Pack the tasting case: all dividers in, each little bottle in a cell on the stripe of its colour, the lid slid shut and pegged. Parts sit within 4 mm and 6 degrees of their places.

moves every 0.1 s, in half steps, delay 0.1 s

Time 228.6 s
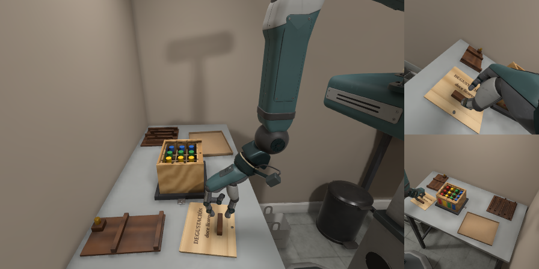C525 R508602345499599486400500510014t515526625i515567625m507543574e545462353

R500528500t500507499i500496500
R502518500
R500512500500500500500i500496500
Rt500504500i500495500
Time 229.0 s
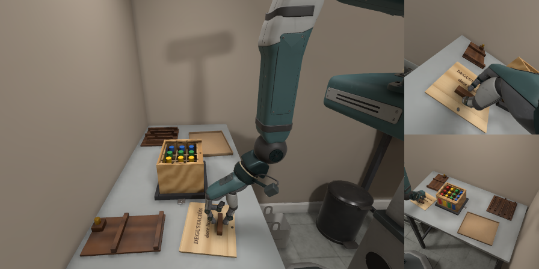C525 R508608345499599486401500510008t515531624i515564625m507543574e543468353

R500502500t500503500
Rt500503500i500495500
Rt500501500i500498500
R500500500502498500500t501504498i501495498m500500498
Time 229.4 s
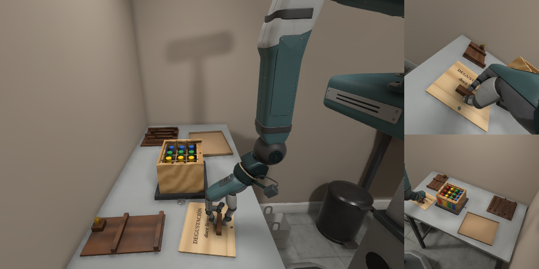C525 R508608345499599486401500510003t515534624i515561626m507543574e543469353

R500498498510488501500m500500497
R500496496518474501500t501506498i501494498m500500497
R500496494526462502500m500500497
R500498492532454502500t500506499m500500497
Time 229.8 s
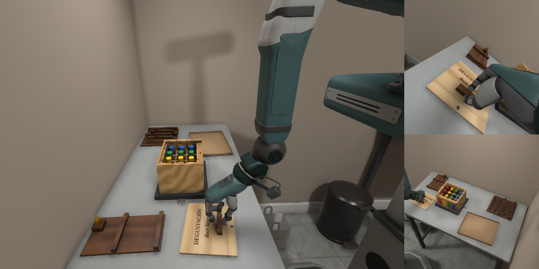C525 R508608345499600495400499497002t516534624i516559625m507543571e543468353

R500500492534452506500m500500497
R502500492534452508500
R506502494533452512500m500501498
R506502494533452516500
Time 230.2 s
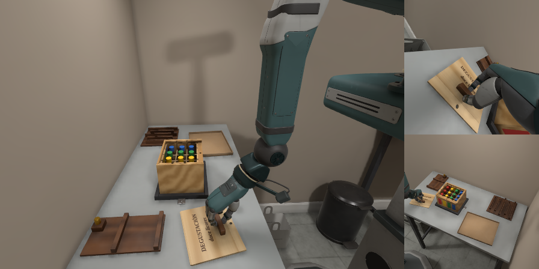C525 R508608344494599515406499467002t516534624i516559625m507543568e544468350

R506502494533454520500
R506500494531458520500
R506502496525468518500
R504500496517478515500
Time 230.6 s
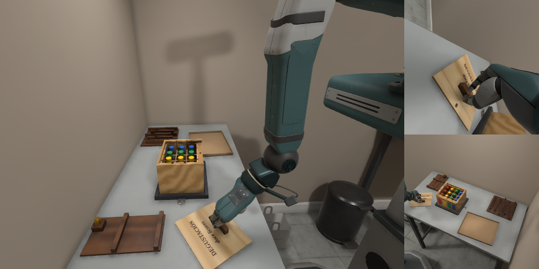C525 R508608344471589534424500435003t516534624i516559625m507545567e543471347

R502492498509488509500
R502480500
R502460500
R502438502
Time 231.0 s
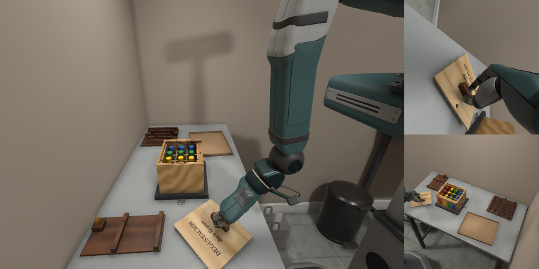C525 R508605344464585537429500430003t515534624i516559625m507545567e543471346

R503416508498504500500
R505402518498506500500
R512400537496512500500
R517404553494518500500
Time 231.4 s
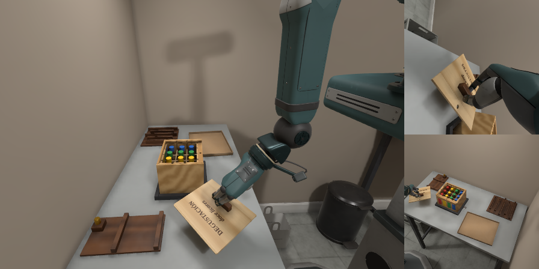C525 R509590345464586537427500431003t515535624i516560625m507544567e549455348

R522420573492526500500
R527438588490532499500
R530458600490536499500
R532476606490538499500
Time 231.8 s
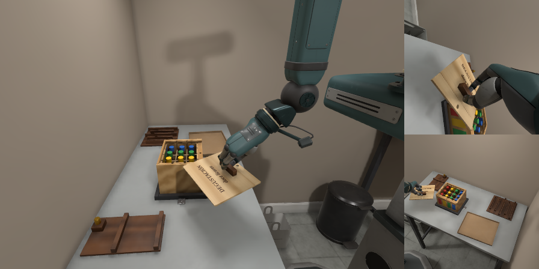C525 R514573359471588538416496445002t515535624i516560625m507544567e559438358

R533494608490540499500
R532508606490540501500
R530518602490538501500
R528524592492536502500
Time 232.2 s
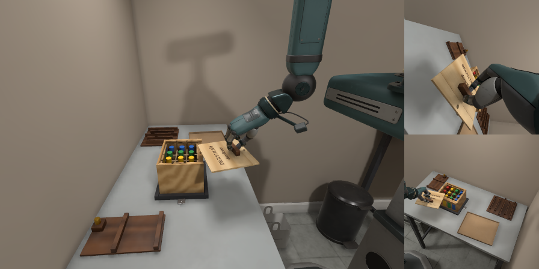C525 R521571383483591537403492475002t515535624i516560625m507544567e562435371

R523522576494528502500
R519520557496522502500
R512512539498514502500
R509508523500508500500
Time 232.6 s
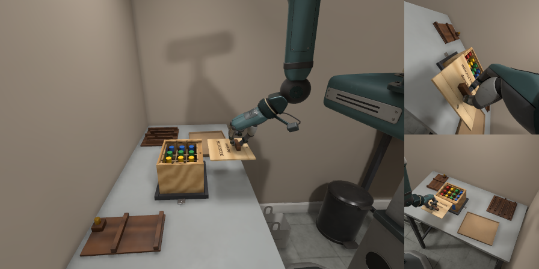C525 R526576396489593535401490494002t515535624i516560625m507544567e561439382

hold
R502500504
hold
hold
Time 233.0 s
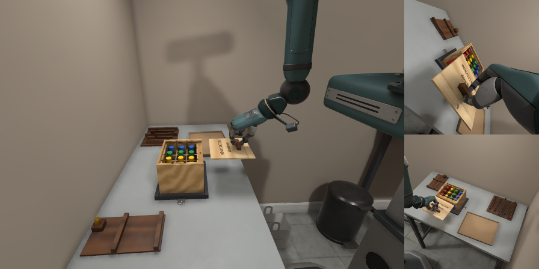C525 R527576398490593535401491496002t515535624i516560625m507544567e561440385

hold
R494504500502498502500
R490508501504496502500
R488512501506494502500
R488512501506494502500
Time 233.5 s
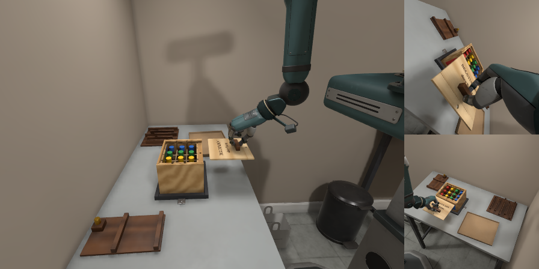C525 R526577399489592536401490495002t515535624i516560625m507544567e560442385

R490508501504496500500
R492506502504496500500
R492504500
R494504500
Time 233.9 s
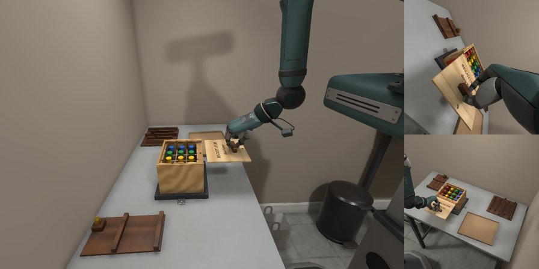C525 R523579399487591539401490491002t515535624i516560625m507544567e558444385

R498502500
hold
hold
hold
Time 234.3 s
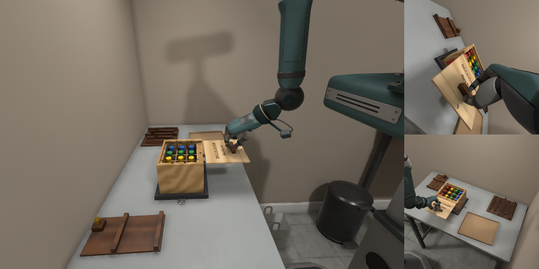C525 R522580399486591539401489490002t515535624i516560625m507544567e558445385

hold
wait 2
R498500500502498500500
R496500500504496500500
R490500499
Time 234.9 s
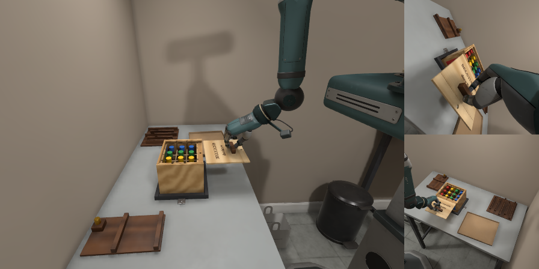C525 R522580399486590540401489489002t515535624i516560625m507544567e558445385

R484500501
R484500501
R486500499500498502500
R490500499
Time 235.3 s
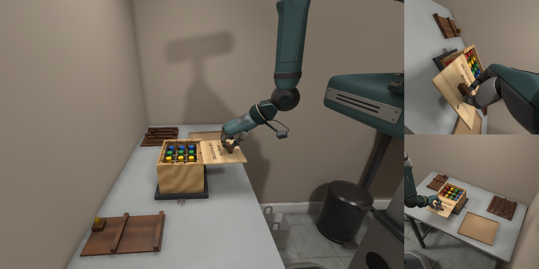C525 R519580400485590541401489488002t515535624i516559625m507544567e557445385

R492500500
hold
hold
hold
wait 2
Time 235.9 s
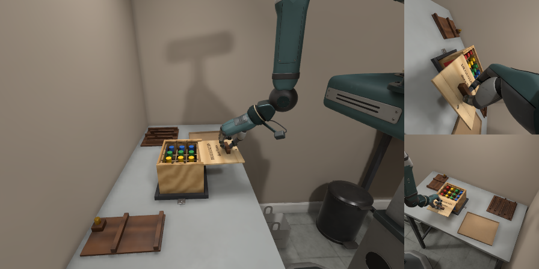C525 R518580399485590541401489488002t515535624i516559625m507544567e557446384

R486500495500498500500
R468500492500496500500
R450500493500494500500
R434500494500494500500
